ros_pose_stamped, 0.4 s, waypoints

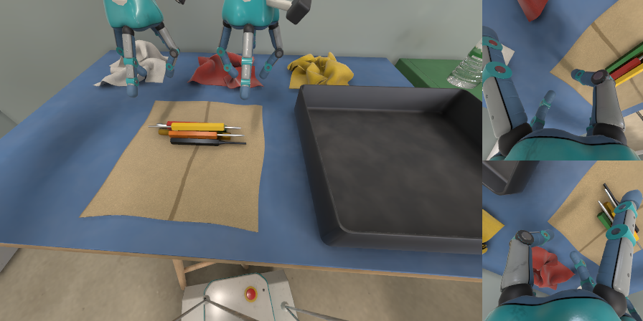R 489 -77 86, -1 0 -100, 24 97 0, 39, tips 0 -26 123, 93 0 112, 0 26 123, -96 0 108. L 536 102 79, 0 0 -100, -24 -97 0, 39, tips 0 26 123, 96 0 108, 0 -26 123, -90 0 114. Base. Head -9 52. Camera 152 -11 253, 61 -9 -79, -15 -99 0
right_pose: {position: {x: 0.4892, y: -0.0772, z: 0.0862}, orientation: {x: -0.123, y: -0.992, z: 0.001, w: 0.006}}
right_gripper: {position: 0.0392}
right_thumb: {thumb_x: 0.0000, thumb_y: -0.0263, thumb_z: 0.1231}
right_index: {index_x: 0.0927, index_y: 0.0000, index_z: 0.1116}
right_middle: {middle_x: 0.0000, middle_y: 0.0263, middle_z: 0.1231}
right_ring: {ring_x: -0.0964, ring_y: 0.0000, ring_z: 0.1083}
left_pose: {position: {x: 0.5356, y: 0.1019, z: 0.0793}, orientation: {x: -0.992, y: 0.123, z: 0.001, w: 0.002}}
left_gripper: {position: 0.0388}
left_thumb: {thumb_x: 0.0000, thumb_y: 0.0263, thumb_z: 0.1234}
left_index: {index_x: 0.0964, index_y: 0.0000, index_z: 0.1083}
left_middle: {middle_x: 0.0000, middle_y: -0.0259, middle_z: 0.1230}
left_ring: {ring_x: -0.0903, ring_y: 0.0000, ring_z: 0.1136}
base: {forward: 0.0000, left: 0.0000, turn_left: 0.000}
head: {pan: -0.150, tilt: 0.902}

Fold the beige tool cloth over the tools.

right_pose: {position: {x: 0.4900, y: -0.0766, z: 0.0656}, orientation: {x: -0.122, y: -0.993, z: 0.001, w: 0.005}}
right_gripper: {position: 0.0394}
right_thumb: {thumb_x: 0.0000, thumb_y: -0.0262, thumb_z: 0.1227}
right_index: {index_x: 0.0946, index_y: 0.0000, index_z: 0.1097}
right_middle: {middle_x: 0.0000, middle_y: 0.0268, middle_z: 0.1232}
right_ring: {ring_x: -0.0963, ring_y: 0.0000, ring_z: 0.1082}
left_pose: {position: {x: 0.5353, y: 0.0999, z: 0.0608}, orientation: {x: -0.992, y: 0.123, z: 0.000, w: 0.002}}
left_gripper: {position: 0.0399}
left_thumb: {thumb_x: 0.0000, thumb_y: 0.0264, thumb_z: 0.1235}
left_index: {index_x: 0.0963, index_y: 0.0000, index_z: 0.1079}
left_middle: {middle_x: 0.0000, middle_y: -0.0264, middle_z: 0.1231}
left_ring: {ring_x: -0.0942, ring_y: 0.0000, ring_z: 0.1100}
base: {forward: 0.0001, left: 0.0000, turn_left: 0.000}
